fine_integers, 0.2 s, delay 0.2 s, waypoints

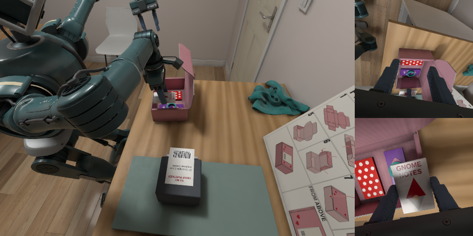R 429 -108 120, 17 -4 -98, -20 -98 1, 54. L 429 216 244, 17 -32 -93, 95 -19 24, 48. Base. Camera 388 -607 539, 12 66 -74, 98 -20 -2
42889,-10832,11989,30909,-3066,2776,5442,42920,21565,24407,21760,17176,-900,4838,0,0,0

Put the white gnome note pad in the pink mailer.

44469,-5453,11590,30930,-2932,2779,5184,42912,21531,24436,21816,17152,-892,4838,-4,35,-1
